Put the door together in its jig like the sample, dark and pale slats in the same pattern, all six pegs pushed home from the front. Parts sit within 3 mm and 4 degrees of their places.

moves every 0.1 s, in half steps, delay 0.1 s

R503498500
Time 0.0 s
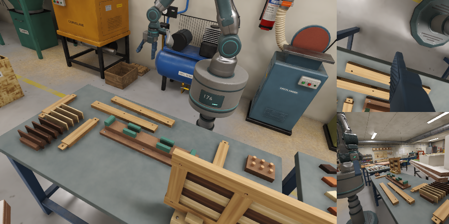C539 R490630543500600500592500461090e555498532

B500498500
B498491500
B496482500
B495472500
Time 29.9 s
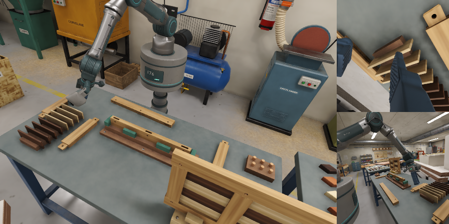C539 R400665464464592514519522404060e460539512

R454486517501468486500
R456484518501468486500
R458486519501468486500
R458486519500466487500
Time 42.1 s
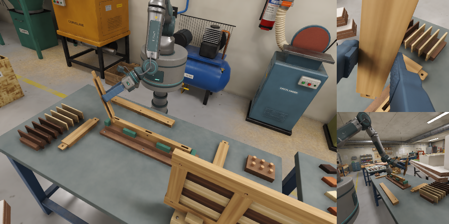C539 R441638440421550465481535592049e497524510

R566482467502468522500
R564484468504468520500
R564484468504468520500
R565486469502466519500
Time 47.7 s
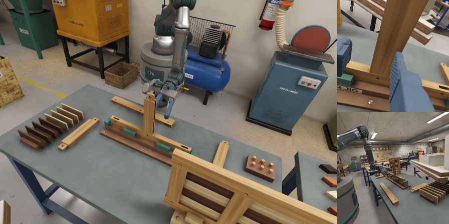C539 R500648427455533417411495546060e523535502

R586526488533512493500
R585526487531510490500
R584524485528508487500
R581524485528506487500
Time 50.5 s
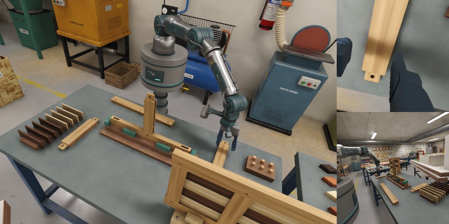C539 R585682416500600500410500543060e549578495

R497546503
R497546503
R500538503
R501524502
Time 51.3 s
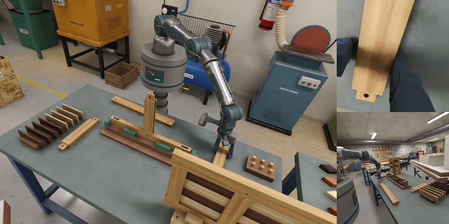C539 R586694415500600500410500543060e549589494

hold
R500496503500500500500
hold
R498496504
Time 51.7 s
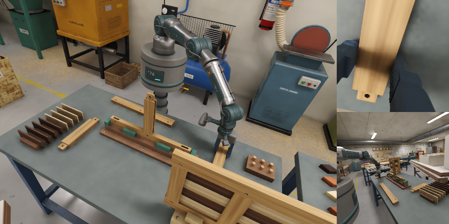C539 R586694415500600500410500543049e550589494

hold
hold
hold
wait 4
R499474506
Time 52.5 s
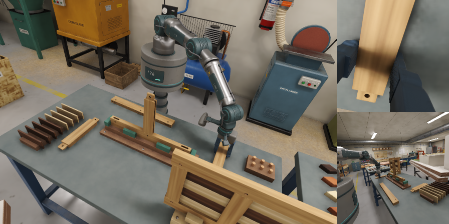C539 R586694415500600500410500543049e550589494

R501452507
R509432521500500500500
R520428543
R532426561501500502500
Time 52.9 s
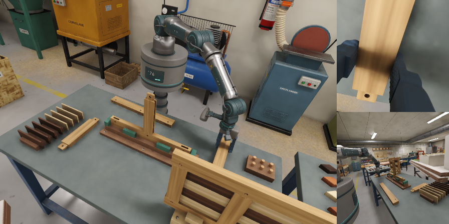C539 R588683419500600500410500543049e551574496

R537428573
R536432579
R536432582
R535436583
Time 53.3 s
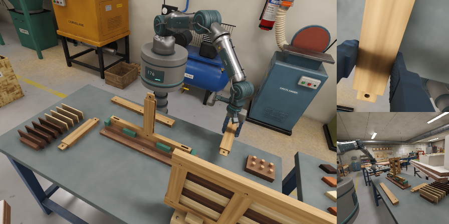C539 R596669435499600500410499543049e555553505

R531438578500500500500
R524450563499500498500
R517462548
R507480528
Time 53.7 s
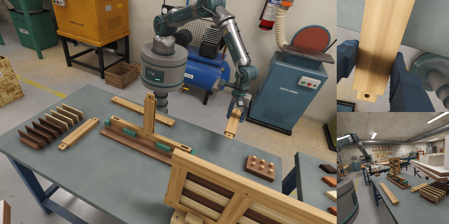C539 R601659449500600499410500543049e557540514

hold
hold
hold
hold
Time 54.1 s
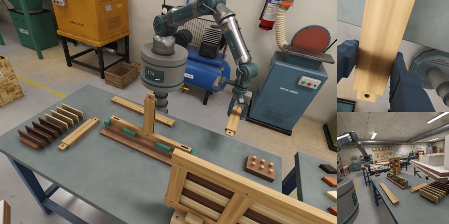C539 R602658450500600500410500543049e557539514

hold
B502497500
B507490500
B514479500
B521469500
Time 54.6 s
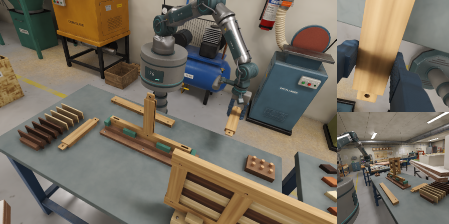C539 R600658450499600500410500543049e555539514

B527459500
B531452500
B534448500
B536446500
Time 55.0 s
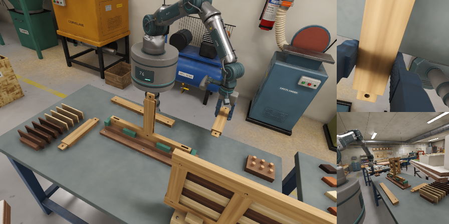C539 R580658446500600500410500543049e536539510

B536447500
B534450500
B530455500
B525463500
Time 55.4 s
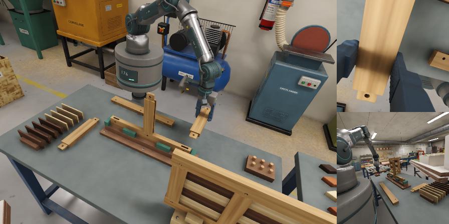C539 R551658440500600500410500543049e505539504

B518472500
B511483500
hold
hold
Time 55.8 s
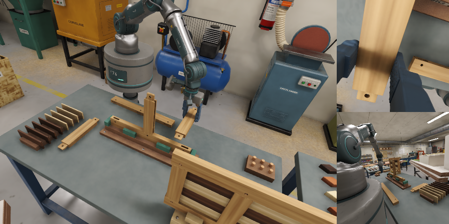C539 R539658438500600500410500543049e495539503

hold
hold
hold
hold
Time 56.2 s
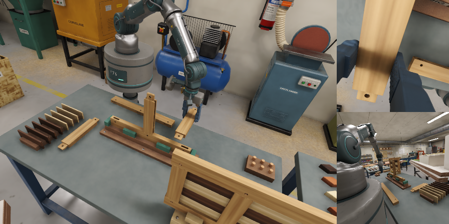C539 R540658438500600500410500543049e495539503

hold
R496494493492500506500
R495492481483500511500
R495486468476500518500
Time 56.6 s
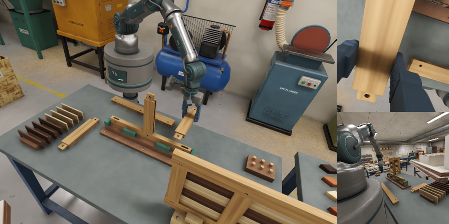C539 R539658437497600496410499543049e496539503

R495484460470502520500
R498482457465502521500
R498482457465500521500
R497480458464500522500
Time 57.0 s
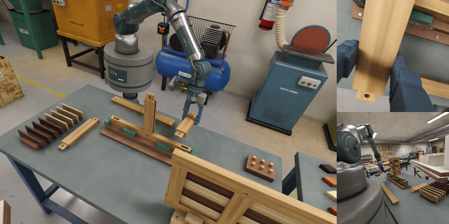C539 R539655428483596476411496545049e501541506

R493480459464500522500
R491482461465500521500
R491484461465498521500
R491484464464498519500
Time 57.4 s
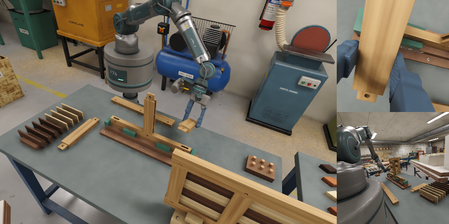C539 R537652419470583454412494547049e506545507

R492482465463500518500
R490482466463500518500
R492482468464498519500
R490482469463498518500
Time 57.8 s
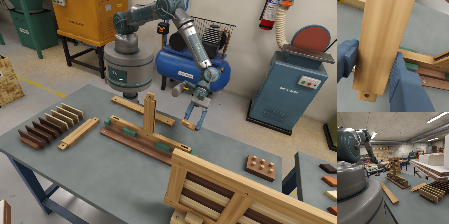C539 R536650412461567437412494548049e509549508

R490482472463498518500
R488484473463496518500
R488486476463496515500
R487486477463496515500
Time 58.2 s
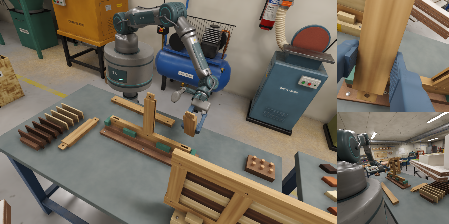C539 R534647405455543421412496548049e513557507

R486486480463496515500
R488488482463494515500
R489490486465494514500
R490496490472494510500
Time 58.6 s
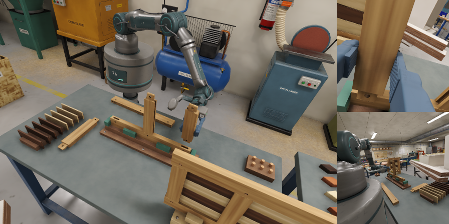C539 R532645399456512411410499545049e515570504

R493498495481496508500
R496498498488498505500
hold
hold
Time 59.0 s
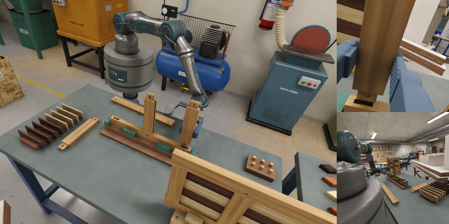C539 R531645398458499409409500542049e515575503

hold
R501498504
R504502505
R504506505
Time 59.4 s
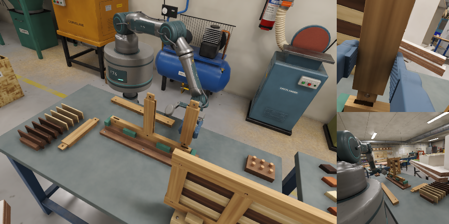C539 R531645398458499409409501542049e515575503

R501508504
R500506503
R500506503
R500506503
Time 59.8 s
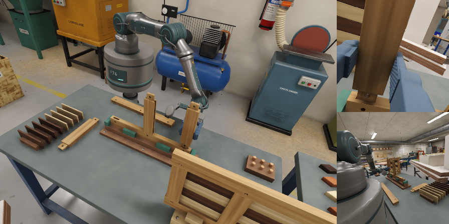C539 R532648398457499410410501543049e515578503

R498510504
R498508504
R498508504
R498508504
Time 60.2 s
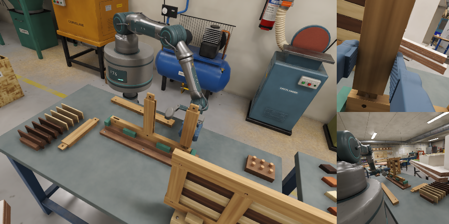C539 R532650398458499409409501542049e516580503

R500508503
R500508503
R498506504
R498508504
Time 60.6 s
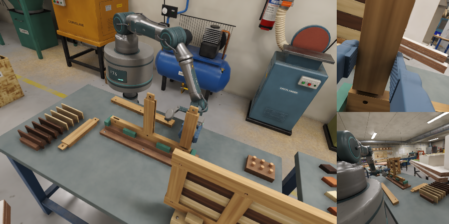C539 R532653398458499409409501542049e516583502

R498508504
R500506503
hold
hold
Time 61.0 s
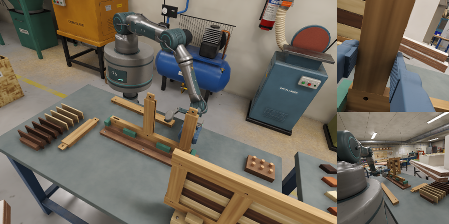C539 R532654398458499409409501542049e516584502

R500498503500500500511
hold
hold
hold
R499496506
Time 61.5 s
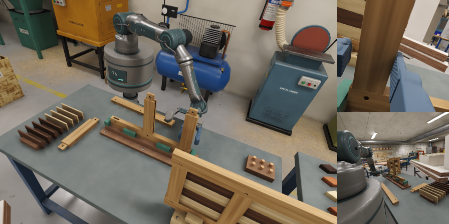C539 R532655398458499409409501542060e516584502

R502494522
R509492539
R519486557497502497500
R519480564496504493500
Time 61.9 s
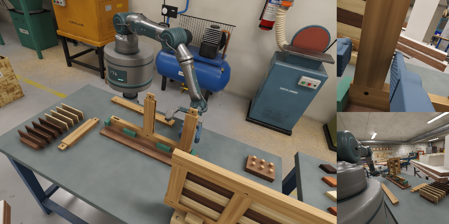C539 R533654402458499409409501542060e517582504

R504456559490510485500
R487434547487518477500
R472422536483520473500
R466420528481520471500
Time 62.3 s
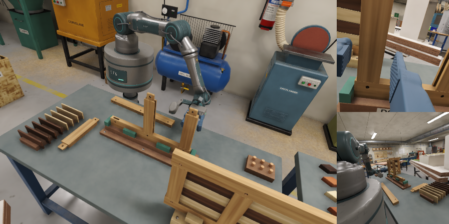C539 R534646414452498412413513547060e521574510

R460420520481522471500
R457420517483522473500
R452422517484520471500
R447422518483518470500
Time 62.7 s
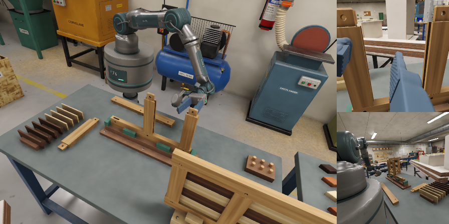C539 R526629419438499421427539557060e517556512

R443422516483518470500
R437424515485518469500
R426426511489516468500
R417432509492512465500
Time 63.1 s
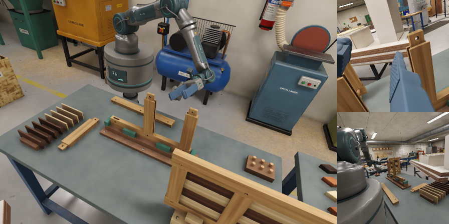C539 R515615421431505428443558559060e511544513

R407444509496510464500
R400458510501508463500
R398476511506510464500
R398494511509510464500
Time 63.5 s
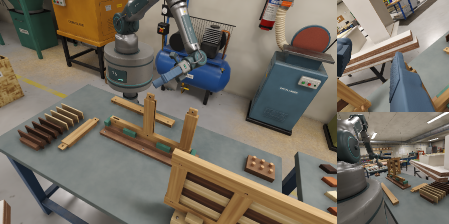C539 R496604422429521433464572560060e497524517

R405510511510514465500
R411520511509518467500
R421526511507520468500
R428530507507522471500
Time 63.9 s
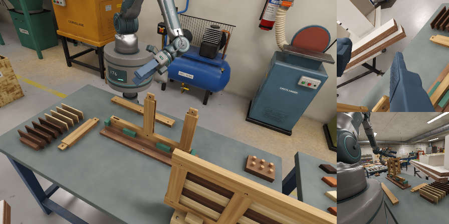C539 R475605424432543442489573567060e482513520

R434532505506526472500
R440534503504526473500
R443536503502528475500
R446536500502528475500
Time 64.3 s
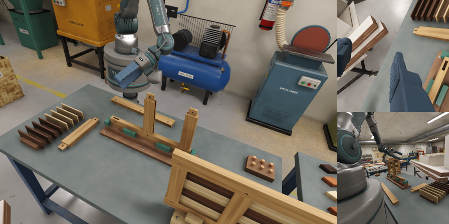C539 R460614425434561457520569569060e472512516

R449536498501528473500
R452538498500528474500
R453540497498528476500
R456540494498528476500
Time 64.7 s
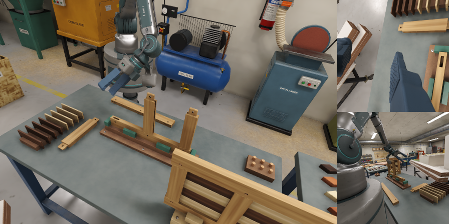C539 R449623424439574471546563563060e465514510

R455540493497528474500
R454544494495528475500
R454546494494528477500
R455546493494528477500
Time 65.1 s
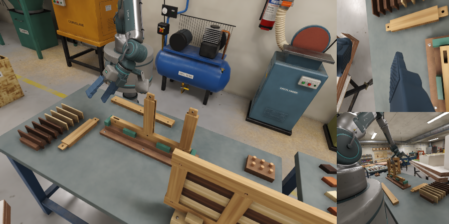C539 R441631422447583481566554551060e460517506

R455548496494528477500
R455548498491528476500
R456550500489528478500
R459550500489528478500
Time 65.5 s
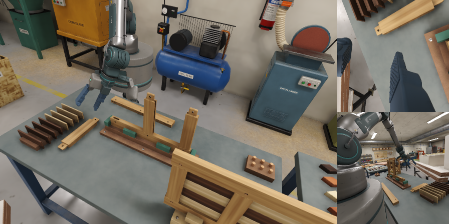C539 R431642420459590486584543533060e452521500

R462550501489530478500
R463548502488530479500
R464546504489530480500
R468542503488530482500
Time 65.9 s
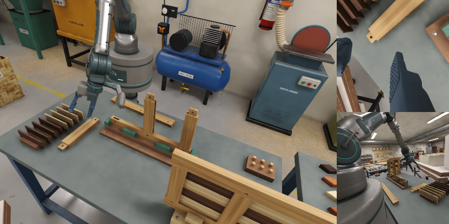C539 R422655420472595487595529507060e441527495

R469540500488530482500
R469540500486530483500
R467540498486530483500
R469542500486530483500
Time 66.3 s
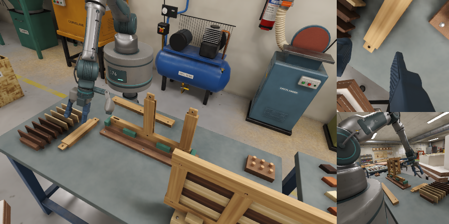C539 R415664419482597483597515484060e434531492

R466544500486532486500
R466548500487530487500
R476548499490522490500
R484544500493514495500
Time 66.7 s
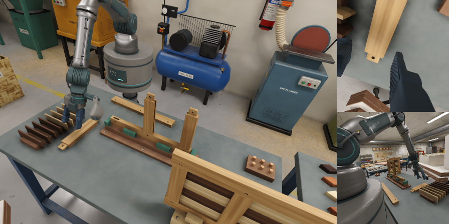C539 R409674419488597478592503462060e427537489

R493526504496506498500
R497508503
hold
hold
